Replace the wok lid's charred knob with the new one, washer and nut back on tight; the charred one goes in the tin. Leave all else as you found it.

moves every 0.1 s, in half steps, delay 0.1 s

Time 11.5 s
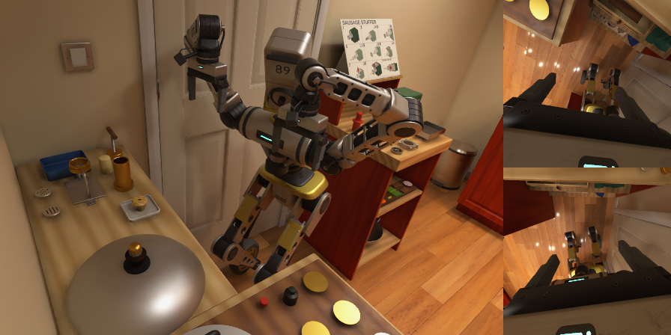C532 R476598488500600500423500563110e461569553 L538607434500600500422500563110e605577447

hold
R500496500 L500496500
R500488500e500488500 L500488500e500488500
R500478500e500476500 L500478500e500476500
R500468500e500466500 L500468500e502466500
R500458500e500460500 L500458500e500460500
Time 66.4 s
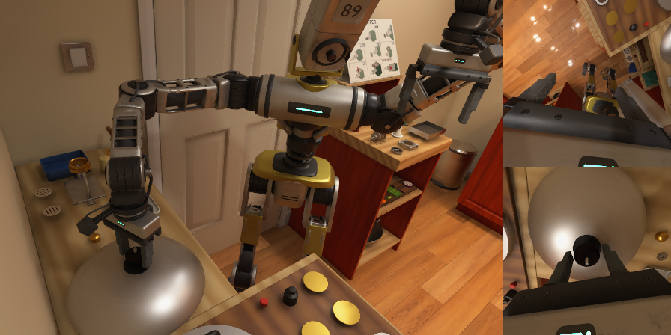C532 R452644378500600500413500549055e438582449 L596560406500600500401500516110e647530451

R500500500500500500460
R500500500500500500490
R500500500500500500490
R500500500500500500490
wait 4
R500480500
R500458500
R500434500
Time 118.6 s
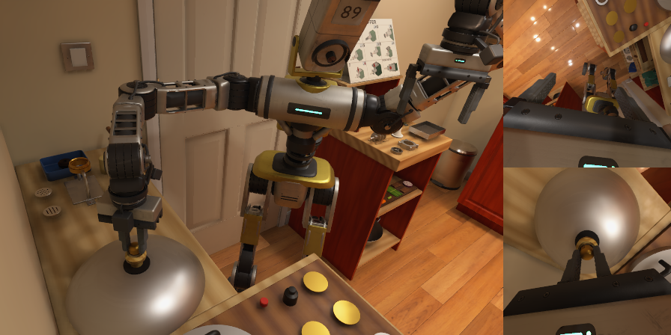C532 R452637378500600500598500478024e438583449 L596559406500600500401500516110e646530451

R500506502500618498500
R500506502500620498500
R500506502502620498500e500496500
R500506502502618498500
R500506500500618500500
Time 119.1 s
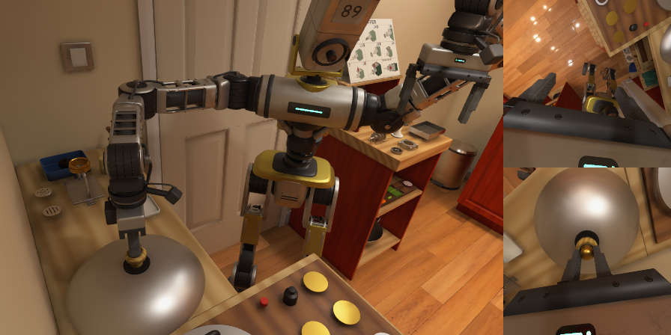C532 R452637378500600500523500403024e437583449 L596559406500600500401500516110e647530451

R500506500500618500500
R500506500500618500500
R500506500500608500500
R500506500500564500500
hold
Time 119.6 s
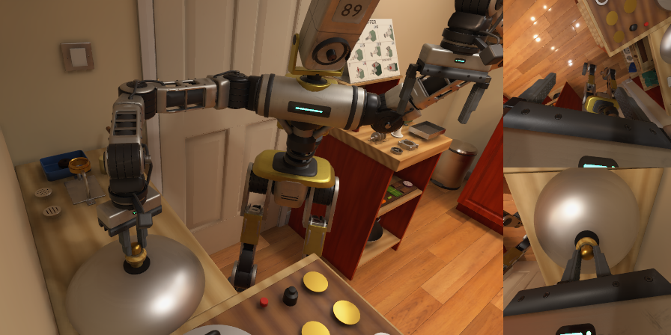C532 R452637378500600500428500431024e438583449 L596560406500600500401500516110e647529451

R500506500500502500500
hold
R500500500500500500500
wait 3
R500500500500498500510
R500500500500500500509
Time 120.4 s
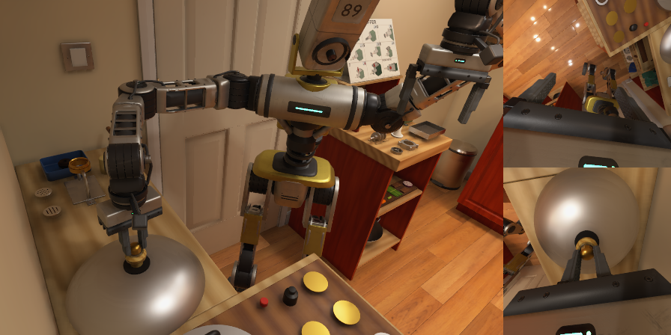C532 R452637378500600500426500433024e437583449 L596559406500600500401500516110e647529451

R500500500500494500500
R500502500500456500500
R500504500500414500500
R500502500500392500500
R500498500500388500500
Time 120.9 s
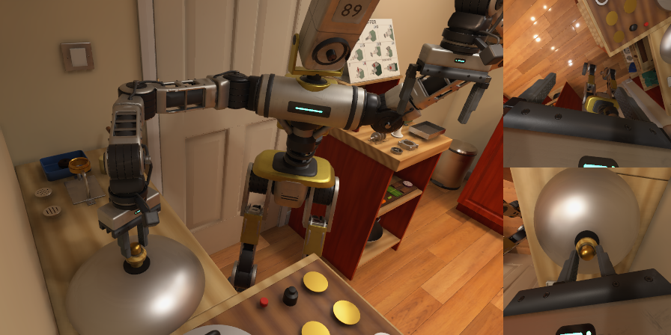C532 R452638378500600500451500413033e437584449 L596559406500600500401500516110e647529451

R500498500500388500500
R500498500500388500500
R500498500500386500500
R500500500500386500500
R500502500500388500500
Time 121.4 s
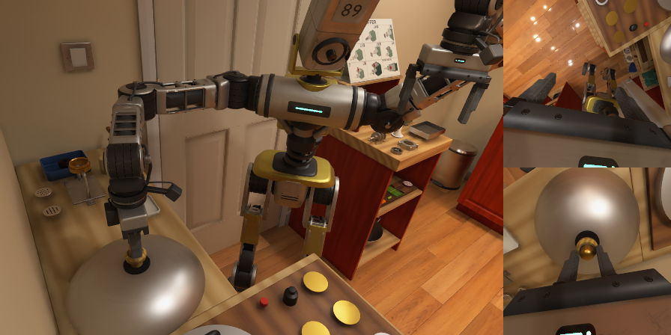C532 R452637378500600500553500415033e437584449 L596559406500600500401500516110e647529451

R500500500500388500500e500492502
R500500500500386500500
R500498500500386500500
R500500500500388500500
R500502500500388500500
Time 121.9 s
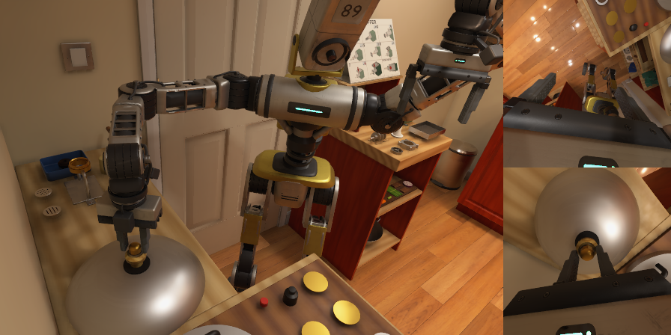C532 R452637378500600500600500505033e438584449 L596559406500600500401500516110e647529451

R500500500500386500500
R500500500500386500500
R500500500500388500500
R500500500500388500500
R500500500500386500500
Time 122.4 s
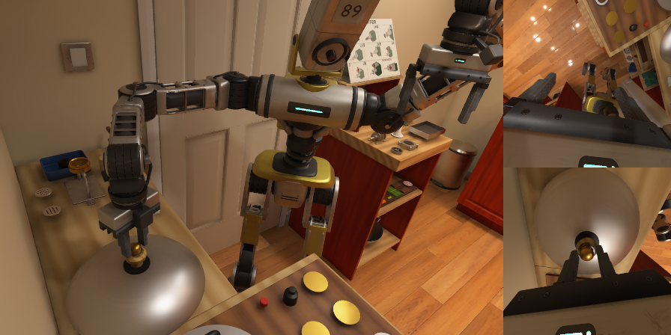C532 R452637378500600500544500590033e438585449 L596559406500600500401500516110e647529451

R500500500500386500500
R500500500500388500500e500496500
R500500500500392500500
R500500500500430500500
R500502500500474500467
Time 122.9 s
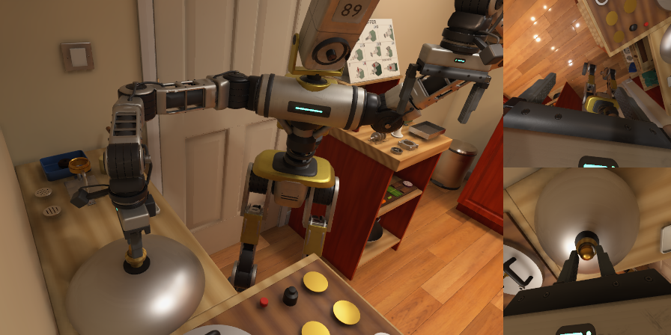C532 R452637378500600500444500583033e437584449 L596559406500600500401500516110e647529451

hold
hold
hold
R500500500500506500500
R500500500500540500500
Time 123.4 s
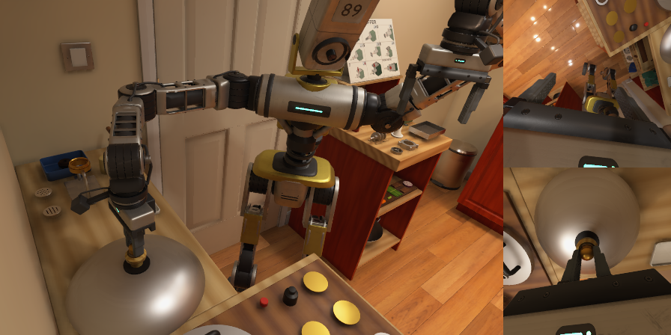C532 R452637378500600500434500576023e437584449 L596560406500600500401500516110e647529451

R500502500500580500500
R500502500500602500500
R500502500500606500500
R500504500500606500500
R500504500500606500500e500494502
